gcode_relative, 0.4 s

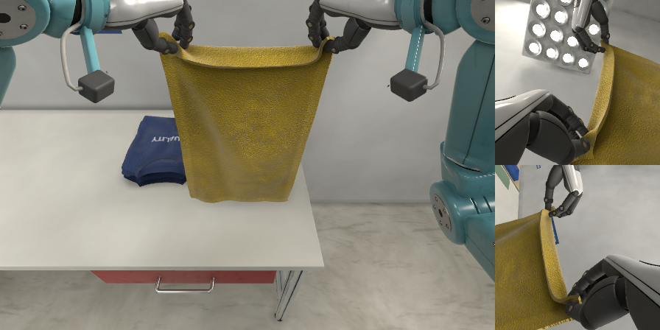R 513 -120 1316, 66 0 -75, 53 71 47, 1, tips 16 41 122, 21 57 124, 5 57 124. L 511 112 1315, 66 0 -75, -53 71 -47, 2, tips 15 -40 123, 22 -56 125, 4 -57 125. Base. Head 0 46. Camera 124 0 1446, 70 0 -72, 0 -100 0

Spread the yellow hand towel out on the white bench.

T1 G91 G1 X1.2 Y-0.7 Z5.4 A0.0 B-0.4 C0.0 S0.0
T2 G91 G1 X1.2 Y-0.1 Z5.5 A0.0 B-0.4 C0.0 S0.0
